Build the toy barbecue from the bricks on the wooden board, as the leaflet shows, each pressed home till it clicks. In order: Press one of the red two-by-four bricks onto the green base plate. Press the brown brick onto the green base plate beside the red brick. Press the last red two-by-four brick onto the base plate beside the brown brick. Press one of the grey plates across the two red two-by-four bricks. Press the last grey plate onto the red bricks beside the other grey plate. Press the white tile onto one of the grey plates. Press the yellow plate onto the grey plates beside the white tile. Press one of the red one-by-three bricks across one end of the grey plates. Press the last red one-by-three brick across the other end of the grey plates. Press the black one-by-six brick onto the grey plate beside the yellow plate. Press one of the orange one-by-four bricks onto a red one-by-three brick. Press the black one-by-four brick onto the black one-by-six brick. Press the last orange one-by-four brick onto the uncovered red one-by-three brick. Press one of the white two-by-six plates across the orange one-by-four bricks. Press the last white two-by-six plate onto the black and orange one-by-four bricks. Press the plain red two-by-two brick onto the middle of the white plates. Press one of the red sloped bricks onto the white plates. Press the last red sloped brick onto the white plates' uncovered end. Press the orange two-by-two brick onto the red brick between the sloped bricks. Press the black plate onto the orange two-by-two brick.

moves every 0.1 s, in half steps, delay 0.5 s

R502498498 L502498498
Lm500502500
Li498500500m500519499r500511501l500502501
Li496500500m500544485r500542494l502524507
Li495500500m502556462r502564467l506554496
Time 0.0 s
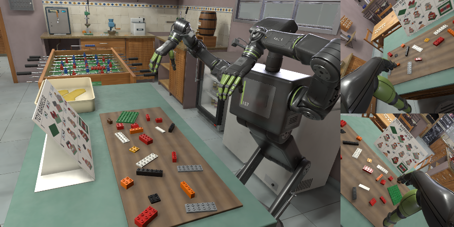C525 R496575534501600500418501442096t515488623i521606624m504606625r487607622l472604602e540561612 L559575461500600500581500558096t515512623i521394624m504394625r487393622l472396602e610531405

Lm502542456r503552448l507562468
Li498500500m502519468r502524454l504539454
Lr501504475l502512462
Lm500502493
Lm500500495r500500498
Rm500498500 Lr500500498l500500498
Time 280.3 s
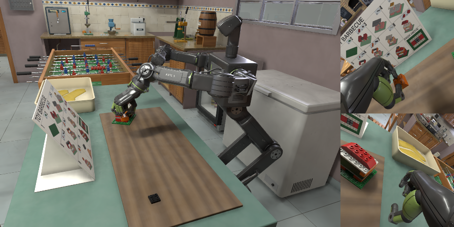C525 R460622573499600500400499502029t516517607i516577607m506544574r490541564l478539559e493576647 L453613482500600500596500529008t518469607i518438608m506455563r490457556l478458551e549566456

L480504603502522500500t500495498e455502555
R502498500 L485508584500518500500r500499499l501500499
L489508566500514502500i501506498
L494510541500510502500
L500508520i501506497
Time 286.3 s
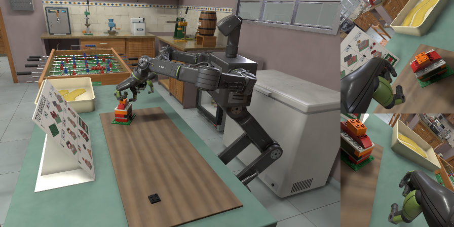C525 R466626583500600500400500499029t516517607i516577607m506544574r490540566l479539560e497579661 L451611509499600499600501496013t518473607i517433608m506457573r490459563l478460557e537564466

L539516393500486500500
L539516391500486500500e558516474
L537516394500488500500e556514478
L537518396500488500500e550516483
L537522394498486500500
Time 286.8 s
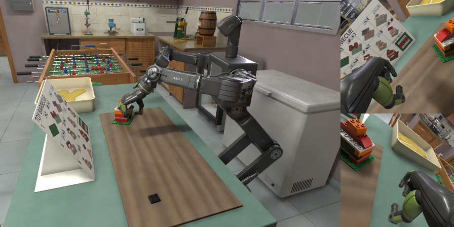C525 R466626583500600500400500499029t516517607i516577607m506544574r490540566l479539560e497579661 L462615479499600499600501508013t518473607i517433608m506457574r490459566l478460559e556569452

L537522396498486500500
L537522396500486500500
L537524394500488500500
L537524396500488500500
L539526395500486500500
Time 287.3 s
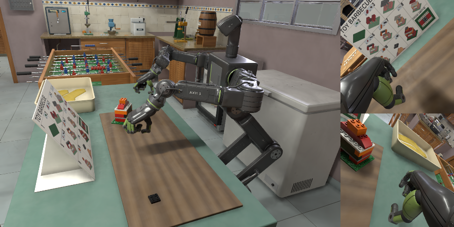C525 R466626582500600500400500499029t516517607i516577607m506544574r490540566l479539560e497579661 L473621449500600500598500520013t518473607i517433608m506457574r490459566l479461560e572574445

L537526396498486502500
L534526402498488502500e496502500
L531524412500490500500
L525518429498492500500
L521518446498492500500
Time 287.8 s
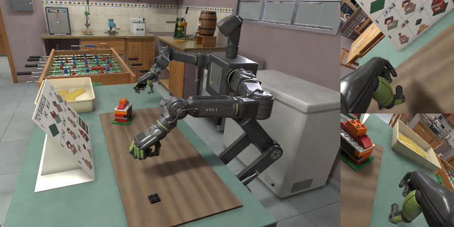C525 R466626582500600500400500499029t516517607i516577607m506544574r490540566l479539560e497579661 L484628419500600500595500532013t518473607i517433608m506457574r490459566l479461560e581579442

L513512467
L508510483
hold
L502498502500498500500
hold
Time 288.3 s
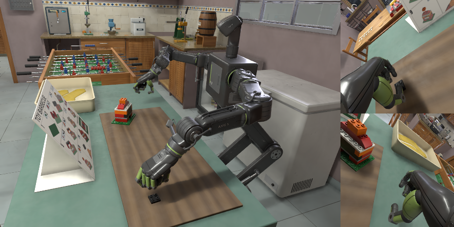C525 R466626582500600500400500499029t516517607i516577607m506544574r490540566l479539560e497579661 L493636395500600500591500542013t518473607i517433608m506457574r490459566l479461560e581581442

hold
hold
hold
L500496504
L501496506
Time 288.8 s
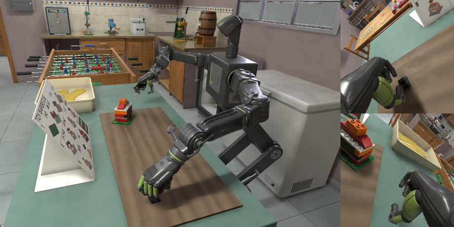C525 R466626583500600500400500499029t516517607i516577607m506544574r490540566l479539560e497579661 L494638391500600500590500544013t518473607i517433608m506457574r490459566l479461560e579582443

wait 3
L500514502t500498499i500502499
L500530502t500495498i501504498m500500498r500500498l500499498
L500530502t500498499i500502499m500499500r500501500l500500499
L502518502t500496499i500503499m500500499r500500498l500500498
L502506504t500502501i500499502m500500502r500500501l500500501
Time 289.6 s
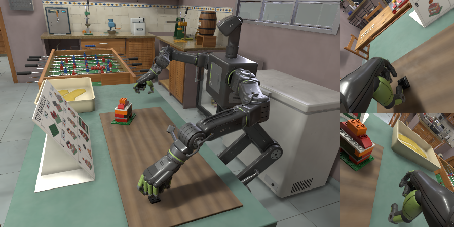C525 R466626582500600500400500499029t516517607i516577607m506544574r490540566l479539560e497579661 L494638392500600500590500544013t518473607i517433608m506457574r490459566l479461560e579582443

L502500504i500499501
hold
hold
Lt500495500i500504500
L502498502500502498500
